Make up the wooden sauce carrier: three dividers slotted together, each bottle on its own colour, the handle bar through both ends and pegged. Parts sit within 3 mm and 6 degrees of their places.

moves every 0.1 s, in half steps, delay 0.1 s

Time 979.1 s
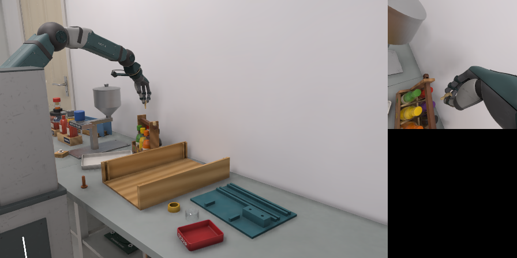C515 R441571641513599495538499593006t515536624i525557626m506558625e379498543

Ri498492497m500495498
hold
hold
R495504506
R493508515
R485516531502498500500
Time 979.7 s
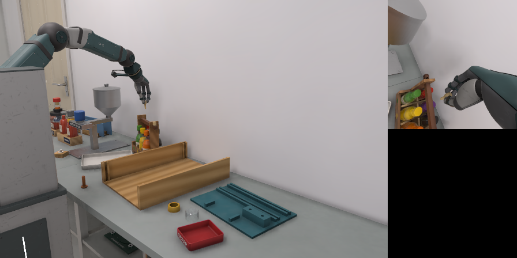C515 R440571641513599495538499593006t515536625i525557626m507558625e379498543

R478524544504498500500
R473530554504498502500
R473528556504496502500
R473526548504496500500
R478520538504498500500
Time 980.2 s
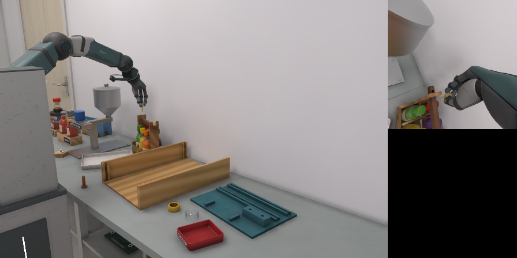C515 R434578654512599498535498594006t515536625i525557626m507558625e379506550

R485512527
R490508517502500500500
R495504508502500500500
hold
hold
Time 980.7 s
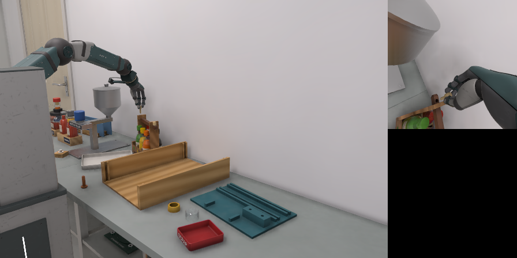C515 R431581659511599500535496594006t515536625i525557626m507558625e379510554

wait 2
R500504500
R500510500
R500518500500498498500
R500520500
R500516500t503513496i498491497m499495498
